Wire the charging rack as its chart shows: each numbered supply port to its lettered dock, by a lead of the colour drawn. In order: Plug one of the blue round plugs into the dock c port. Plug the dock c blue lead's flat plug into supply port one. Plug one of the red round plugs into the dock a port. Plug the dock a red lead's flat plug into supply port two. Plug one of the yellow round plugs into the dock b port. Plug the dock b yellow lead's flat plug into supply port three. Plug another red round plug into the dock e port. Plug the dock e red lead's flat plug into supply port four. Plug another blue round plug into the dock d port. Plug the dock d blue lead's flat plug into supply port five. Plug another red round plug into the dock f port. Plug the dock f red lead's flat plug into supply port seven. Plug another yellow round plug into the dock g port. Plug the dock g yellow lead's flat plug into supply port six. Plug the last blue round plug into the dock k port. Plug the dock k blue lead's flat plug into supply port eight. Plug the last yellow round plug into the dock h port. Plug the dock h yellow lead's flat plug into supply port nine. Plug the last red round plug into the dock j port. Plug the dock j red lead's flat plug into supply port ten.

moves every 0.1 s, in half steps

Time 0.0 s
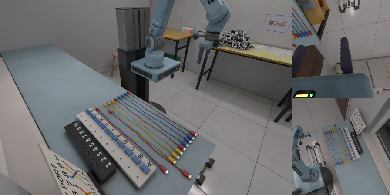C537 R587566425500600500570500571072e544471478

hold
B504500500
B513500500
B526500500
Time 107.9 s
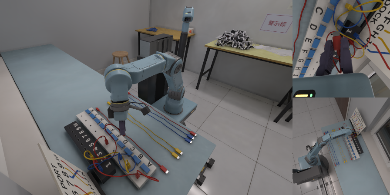C537 R484603330503593464507464407015e537568408

R435500489503478531500
R435500489502476530500
R436498491500476531500
R433500491500476531500
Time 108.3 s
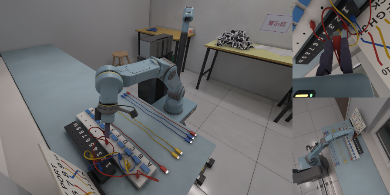C537 R470603328487593465532470410015e530574404

R436498491502478530500
R436502491502478530500
R440502489502478533500
R449512492503478531500
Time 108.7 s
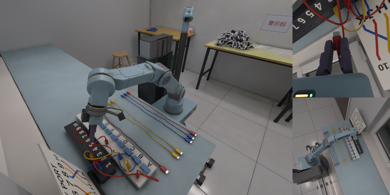C537 R456603326473589463552481417015e524580402

R466524492502476530500
R479536496500478528500
R493546499502480527500
R501552499500486520500
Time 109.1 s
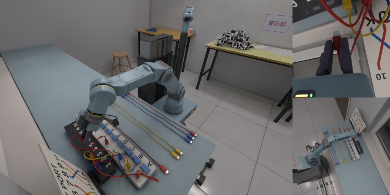C537 R450611325461582459568496427015e527576404

R503552500499492513500
R501542501500496506500
R501530501
R503518500
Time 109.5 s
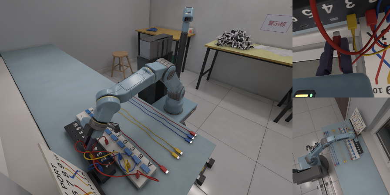C537 R451620325458580457572500430015e529574405

R500508500
R500502500
hold
hold
R499508501
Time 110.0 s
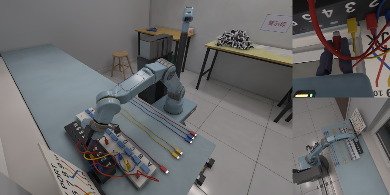C537 R451621325458580457571500430015e529574405

R500514503500500503500
R500518503
R500516503
R500518500
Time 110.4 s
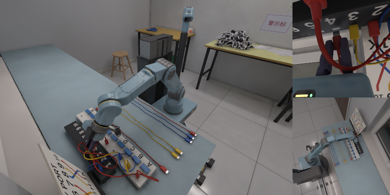C537 R451624325457579457571501430015e530574405

R500518500
R500518500
R500522500
R500528500501500499500
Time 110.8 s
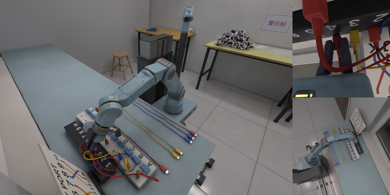C537 R451626325456578456572501430015e530574405

R500530500
R500526500
R500522500
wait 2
R500510500
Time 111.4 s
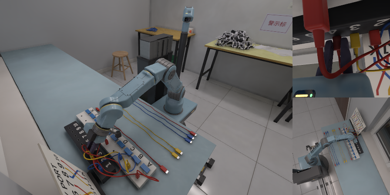C537 R451628325455578455572501430015e530574405

R500500500
R500496500
hold
hold
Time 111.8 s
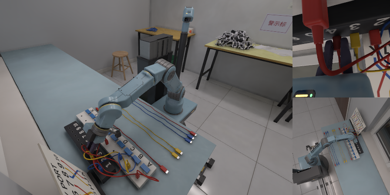C537 R451628325457579457572501430015e529575404

R501496501500500500510
R501496501500500500504
hold
R500502500
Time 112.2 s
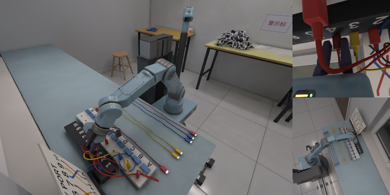C537 R451627325457579457572501430019e529574404

hold
R504494504
R511484508
R521464518
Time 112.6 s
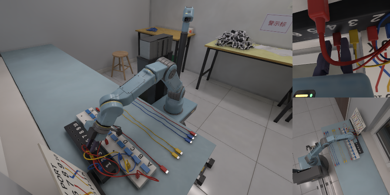C537 R453625326457579457572501430019e531573405

R529448528
R533440535506496500500
R533442535514490500500
R530448532521484501500
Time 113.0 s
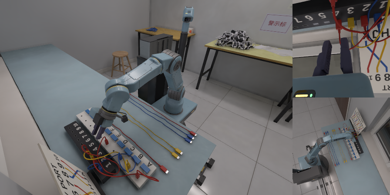C537 R460612334459582460575506434019e537566412

R526458534525482500500
R522472541530480498500
R518486554531478500500
R513496561531478500500
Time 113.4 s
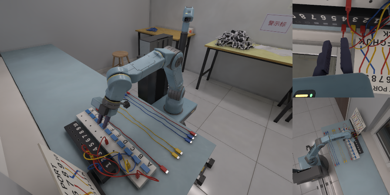C537 R464607344464589473584519449019e539563416

R512500565531478500500
R512502565533478501500
R512500568533478501500
R512502568531478500500
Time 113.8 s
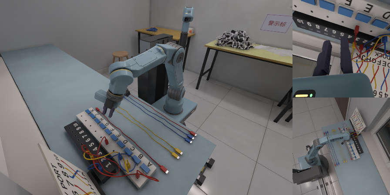C537 R467607357466593487590528467019e541559421

R511502566531480500500
R512500565531480500500
R512500565531478500500
R511504566531478500500
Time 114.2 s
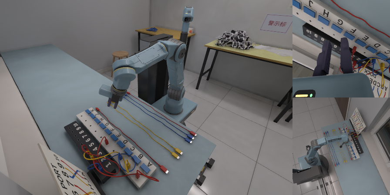C537 R470607374467594505594533492019e544556427

R511512564530480501500
R511516564530480501500
R509520562531478500500
R509520559531478500500
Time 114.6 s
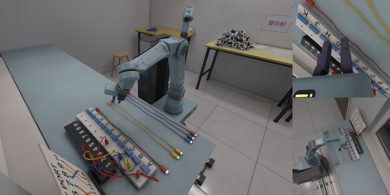C537 R472611388465591521593532515019e548553432

R511520561531480500500
R509520562530480501500
R508520561530478501500
R509520559531478500500
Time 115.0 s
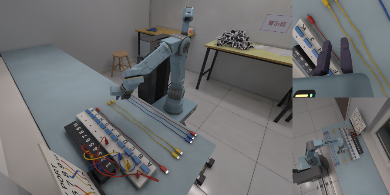C537 R474615401460584535589527537019e551551436

R511520561531480500500
R511520561530480501500
R508518561530478501500
R508518558531478500500
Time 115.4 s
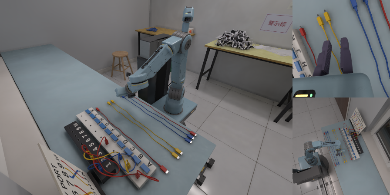C537 R476620415453575547581516557019e554549441

R509518559531480500500
R508520558530480501500
R506522557527480501500
R502530544520486500500
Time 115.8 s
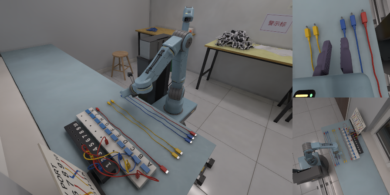C537 R477625427445564554571503570019e556548445

R496538533511492500500
R492534520506496500500
R493526510
R496514504
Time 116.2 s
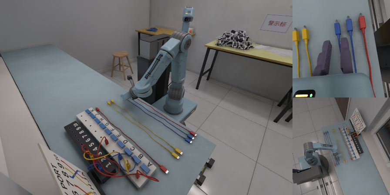C537 R476631431443561555570500572019e554549443

R499504501
hold
hold
R489504509500500500497e490502504
R479510519
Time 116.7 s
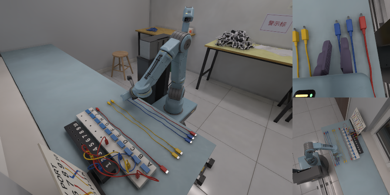C537 R475632431443561555569500572019e553549443

R475514523
R478516520
R485518516
R490518510499502499500
